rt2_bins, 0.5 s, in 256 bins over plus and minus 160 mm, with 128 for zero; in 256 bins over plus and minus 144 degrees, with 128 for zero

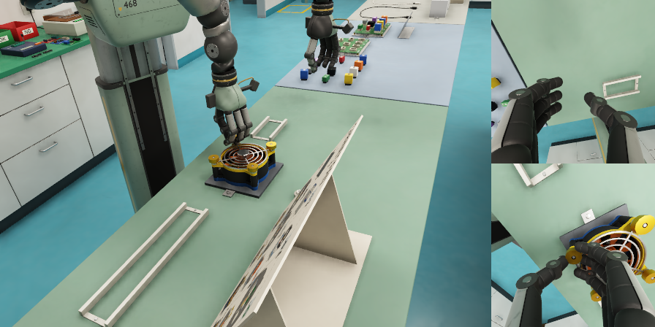R 403 28 78, 3 -1 -100, 100 3 3, 16, tips 0 -16 144, 23 12 145, 0 18 146, -23 7 143. L 370 395 162, -1 -2 -100, 10 -99 2, 34, tips 0 27 145, 23 -25 147, 0 -25 147, -23 -25 146. Base. Camera 1149 -474 573, -68 49 -54, 62 78 -8

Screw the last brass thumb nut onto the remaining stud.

0 124 131 128 128 128 80 253 128 128 128 128 128 128 128 127 127 128 127 128 128 128 128 128 128 128 187 128 128 128 128 128 128 128 128 128 128 128 128 128 128 128
